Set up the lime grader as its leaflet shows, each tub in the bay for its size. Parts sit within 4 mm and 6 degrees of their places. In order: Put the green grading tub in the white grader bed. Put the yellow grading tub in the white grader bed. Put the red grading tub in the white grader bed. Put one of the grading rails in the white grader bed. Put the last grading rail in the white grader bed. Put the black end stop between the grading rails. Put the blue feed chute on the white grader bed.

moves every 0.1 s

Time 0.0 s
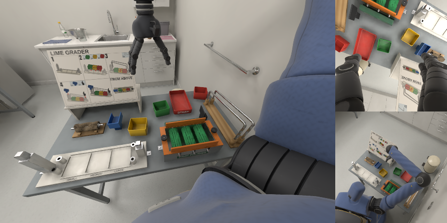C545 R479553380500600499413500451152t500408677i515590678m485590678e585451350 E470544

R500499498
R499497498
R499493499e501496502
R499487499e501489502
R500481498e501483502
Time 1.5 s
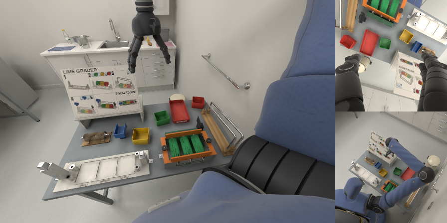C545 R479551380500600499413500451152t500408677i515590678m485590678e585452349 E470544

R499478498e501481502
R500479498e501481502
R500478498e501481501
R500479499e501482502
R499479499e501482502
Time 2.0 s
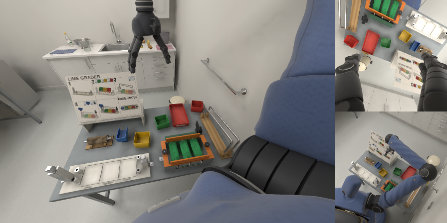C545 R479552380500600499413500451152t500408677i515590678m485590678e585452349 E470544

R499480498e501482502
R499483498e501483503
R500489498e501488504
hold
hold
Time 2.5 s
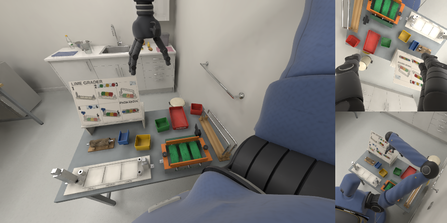C545 R479554380500600499413500451152t500408677i515590678m485590678e585451350 E470544

hold
R499497498
hold
B500501499
B498507492
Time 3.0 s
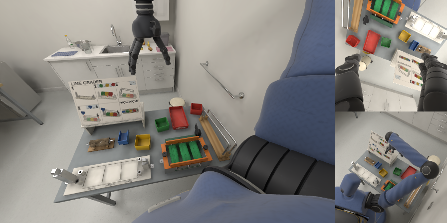C545 R479553380500600499413500451152t500408677i515590678m485590678e585451349 E470544

B495518480
B493530467
B491540455
B489550445
B488557437
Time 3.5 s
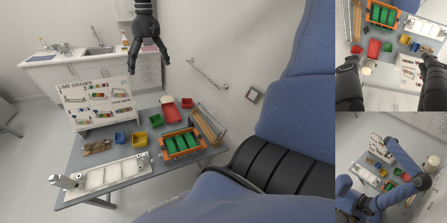C545 R479553379500600499413500451152t500408677i515590678m485590678e583451353 E470544

B488561432
B487564430
B487563431
B488560434
B488554440
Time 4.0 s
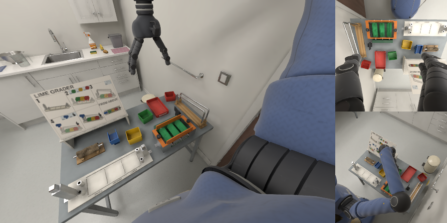C545 R479553381500600499413500451152t500408677i515590678m485590678e584451354 E470544

B489546449
B492536460
B494525473
B497512486
hold
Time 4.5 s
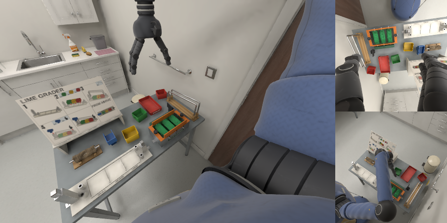C545 R480553381500600499413500451152t500408677i515590678m485590678e586452351 E471544

hold
hold
hold
hold
hold
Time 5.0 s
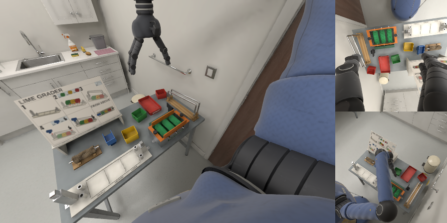C545 R479553380500600499413500451152t500408677i515590678m485590678e585451349 E470544

hold
hold
E504500
E524502
R499498497 E555505
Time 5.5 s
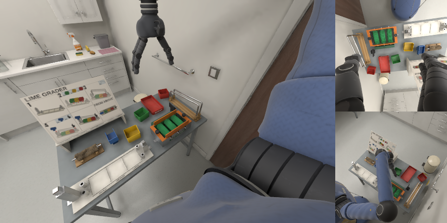C545 R487553381500600499410500456152t500408677i515590678m485590678e591451345 E473545

E587508
E607509
E607509
E588507
E554505
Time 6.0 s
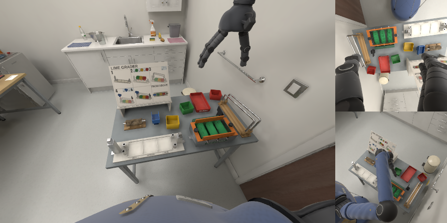C548 R562552368500600499400500505152t500408677i515590678m485590678e636450285 E503547

hold
hold
hold
hold
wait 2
R496506507500499500500t500505500i500495500m500495500
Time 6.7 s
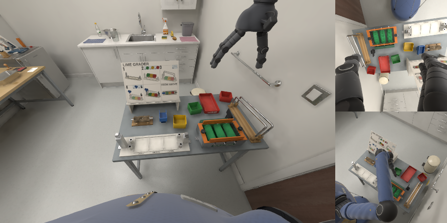C548 R570552364500600499401500510152t500408677i515590678m485590678e639450278 E506548

R494515515500497500500t500512500i500488500m500488500
R493524524500496500500
R492528529501495500500t500510499i500490499m500490499e491510530
R491532533501494500500t500507499i500489499m500489499e488512534
R490534535501494500500t500507500i500489500m500489500e487515537
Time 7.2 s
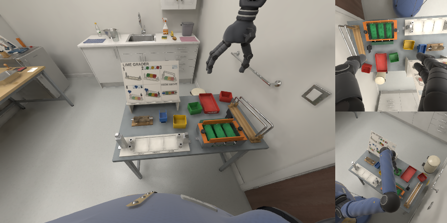C548 R567566378500600499400500502128t500423677i515574678m485574678e633454292 E506548

R490536536501494500500t500506500i500495500m500495500e487518538
R490536537502493500500t500507500i500494500m500494500e486518538
R490537536502493500500t500507500e486520537
R490537535502494500500t500500501i500495501m500495501e486522536
R491539533501495500500t500499500i500499500m500499500e486524535
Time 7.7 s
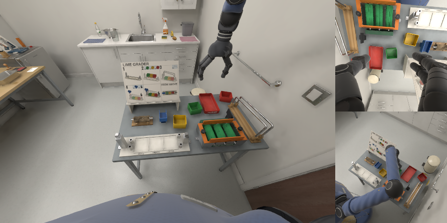C548 R562587398500600499400500491110t500432677i515564678m485564678e624463313 E506548

R491541531502495500500t500502500e487525534
R492544528502495500500t500507500i500494500m500494500e490529533
R493545525502495500500t500503500i500500499m500500499e499541534
R494547522501496500500i500501500m500501500e507552534
R495549520501497500500e508555532
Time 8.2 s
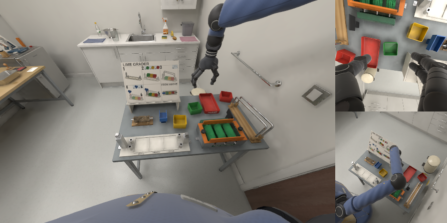C548 R559611413500600499402500482105t500435677i515562678m485563678e620482331 E506548

R495550516502497500500e509557528
R495549512e506550523
R496545508501498500500e502542519
R497540506e505543516
R498535503e505538512
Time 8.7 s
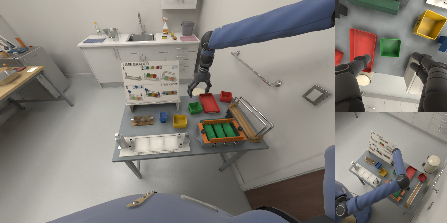C548 R557637419500600499402500478107t500434677i515564678m485564678e622506343 E506548

R499530502
R499524501
R499518499
R499509498
R499501499
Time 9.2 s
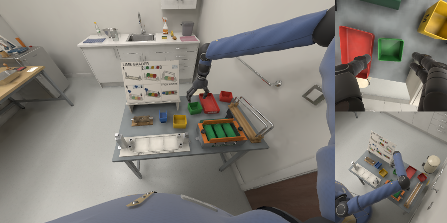C548 R557649420500600500402500478107t500434677i515564678m485564678e622515345 E506548

hold
hold
R499499499
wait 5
R498497498
hold
R498497499
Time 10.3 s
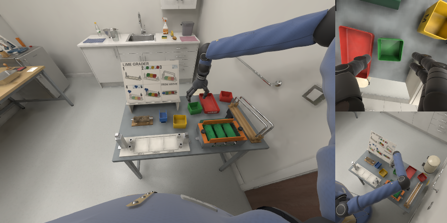C548 R557649420500600500402500478107t500434677i515564678m485564678e622515345 E506548

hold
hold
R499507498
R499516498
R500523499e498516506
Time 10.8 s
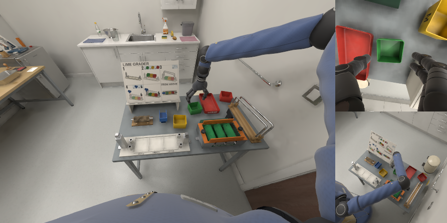C548 R557654420500600500402500478107t500434677i515564678m485564678e622517346 E506548

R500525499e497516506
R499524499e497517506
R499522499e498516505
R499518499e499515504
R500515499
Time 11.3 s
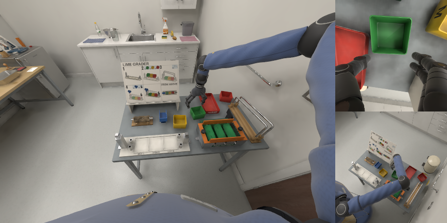C548 R557666420500600500402500478107t500434677i515564678m485564678e621524349 E506548

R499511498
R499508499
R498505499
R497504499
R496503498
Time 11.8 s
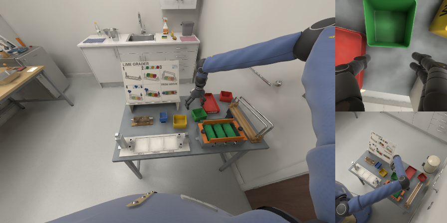C548 R556671419500600500402500478107t500434677i515564678m485564678e620528350 E506548

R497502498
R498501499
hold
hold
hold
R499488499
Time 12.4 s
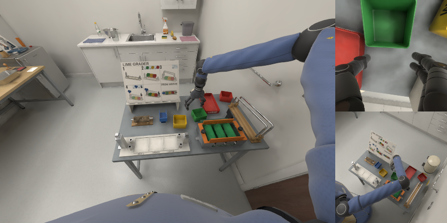C548 R556672419500600500402500478107t500434677i515564678m485564678e620529350 E506548

R499478499
R499470499e501483496
R499467498
R499468499
R499472499
